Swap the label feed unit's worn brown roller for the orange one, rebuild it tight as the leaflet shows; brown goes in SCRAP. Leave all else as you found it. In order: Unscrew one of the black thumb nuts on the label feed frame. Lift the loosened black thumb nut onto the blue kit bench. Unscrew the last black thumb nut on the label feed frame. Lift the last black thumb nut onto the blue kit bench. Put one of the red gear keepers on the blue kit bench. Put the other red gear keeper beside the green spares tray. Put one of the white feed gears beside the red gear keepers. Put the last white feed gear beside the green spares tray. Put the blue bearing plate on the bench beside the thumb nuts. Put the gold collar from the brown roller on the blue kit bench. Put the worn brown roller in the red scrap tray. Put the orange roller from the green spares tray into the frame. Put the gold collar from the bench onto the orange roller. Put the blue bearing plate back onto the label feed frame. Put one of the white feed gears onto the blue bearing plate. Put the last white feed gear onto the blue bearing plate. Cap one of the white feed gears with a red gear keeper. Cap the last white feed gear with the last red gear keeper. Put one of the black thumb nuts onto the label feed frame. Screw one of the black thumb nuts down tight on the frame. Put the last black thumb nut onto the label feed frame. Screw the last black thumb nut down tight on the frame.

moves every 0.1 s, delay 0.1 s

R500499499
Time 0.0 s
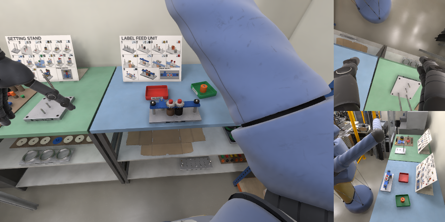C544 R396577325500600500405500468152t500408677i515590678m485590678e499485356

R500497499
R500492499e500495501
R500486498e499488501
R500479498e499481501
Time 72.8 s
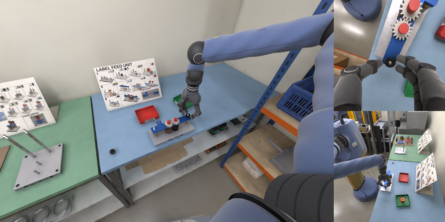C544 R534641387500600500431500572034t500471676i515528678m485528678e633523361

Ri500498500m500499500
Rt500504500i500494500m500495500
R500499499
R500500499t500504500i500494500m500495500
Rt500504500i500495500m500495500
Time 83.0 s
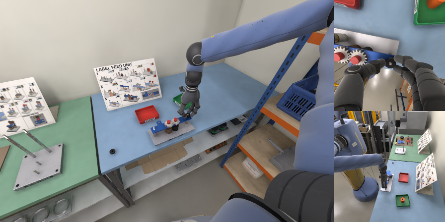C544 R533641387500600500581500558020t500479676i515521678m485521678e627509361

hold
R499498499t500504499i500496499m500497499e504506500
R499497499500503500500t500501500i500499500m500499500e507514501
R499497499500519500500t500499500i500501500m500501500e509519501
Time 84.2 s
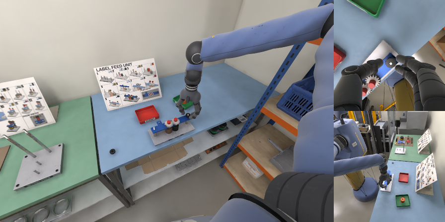C544 R533641388500600500587500450032t500472676i515527678m485527678e630517362

R501498500500549500500e503504499
R500498500500548500500e500498499
R500499499500548500500
R501498499500549499500e504503499
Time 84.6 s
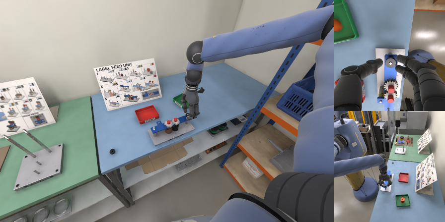C544 R533641388500600500533500406034t500471676i515527678m485527678e630518361

R501499498500550499500
R500498498500550500500
R500498498500550500500e505507499
R501499498500550500500
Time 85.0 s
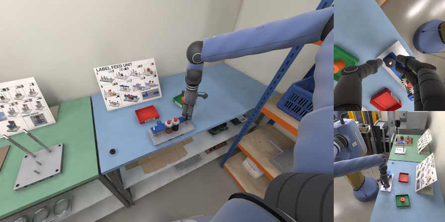C544 R534641388500600500462500407034t500471676i515528678m485527678e632520361

R500498498500550500500e503505499
R500499498500550500500
R499498498500550499500e503505500
R500499497500550499500
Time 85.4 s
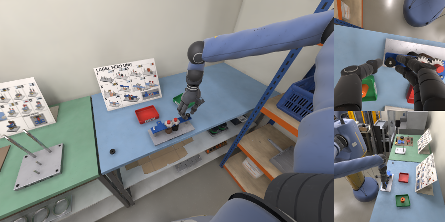C544 R534641388500600500410500456034t500471676i515528678m485527678e633522361

R499498497500550500500e503505499
R499498497500550500500
R499498497500549500500
R499499497500549500500e502507500
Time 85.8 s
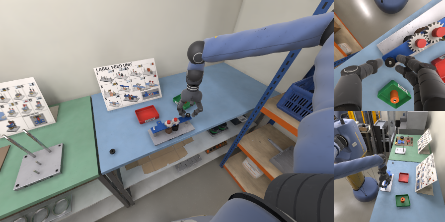C544 R534640387500600500404500527034t500471676i515528678m485527678e633523361

R499499498500539500500
R499498499500520500500
hold
hold
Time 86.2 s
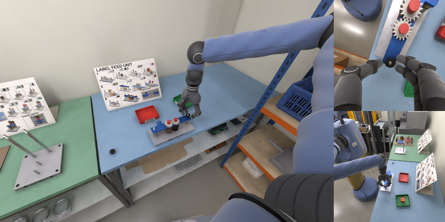C544 R534641387500600500431500572034t500471676i515528678m485527678e633525361

R499499498
hold
hold
hold
R499499498
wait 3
Rt500504500i500495500m500495500
R499499499
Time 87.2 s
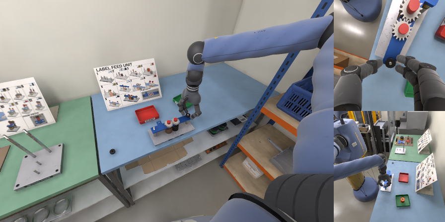C544 R534641387500600500431500572034t500471676i515527678m485527678e633525361

R499500499t500504500i500495500m500495500
Rt500504500i500495500m500495500
R500500498t500504500i500495500m500495500
R500500498500497500500t500504500m500496500
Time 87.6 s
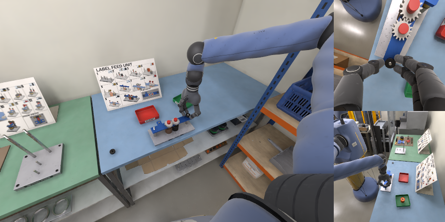C544 R534641387500600500431500572023t500476676i515521678m485522678e633525361

R500499499500480500500t500501499i500499499m500498499e501498499
R500499499500462500500t500503498i500497498m500496498
R500499500501452500500t500506498i500495498m500494498e499497499
R500499500500450500500m500495498
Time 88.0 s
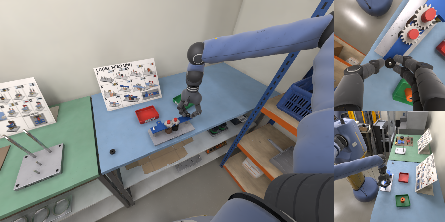C544 R534642387500600500410500543021t500477676i515520678m485521678e633524361

R499498500500450500500t500506498
R499498500500450500500m500495498e499498500
R499498500501450500500
R498498500500450500500e498495500
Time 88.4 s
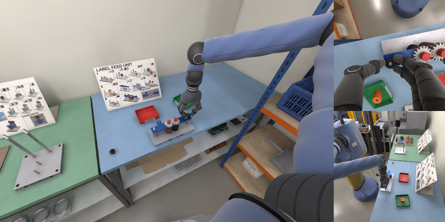C544 R534642388500600500404500472020t500478676i515520678m485520678e633523361

R498498500500450500500
R498498500500450500500e498496500
R498498500501450500500
R498498500501450500500e500495499
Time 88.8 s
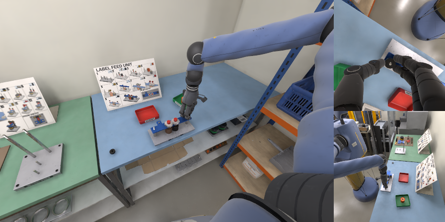C544 R534641388500600500447500415020t500478676i515520678m485520677e631521361

R498498499500450500500
R497498499500450500500e498496500
R497498499500450500500
R497498498500450500500e499496500
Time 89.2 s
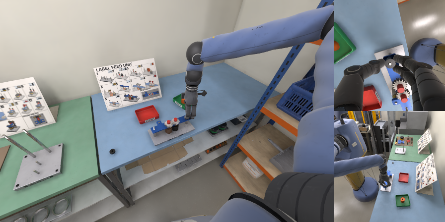C544 R533641388500600500517500401020t500478676i515520678m485520677e630518362

R498498498500450500500
R498498498500450500500e500495499
R498498497500450501500
R498498497500450501500e500495498
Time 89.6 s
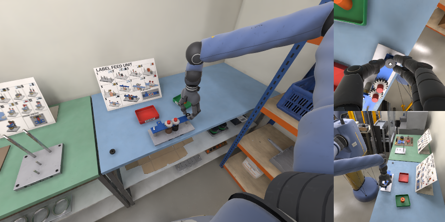C544 R533641388501600500578500438020t500478676i515520678m485520677e629516362

R498498497500450500500
R498498497500449500500
R499499497500450500500e501497499
R499498497500450500500
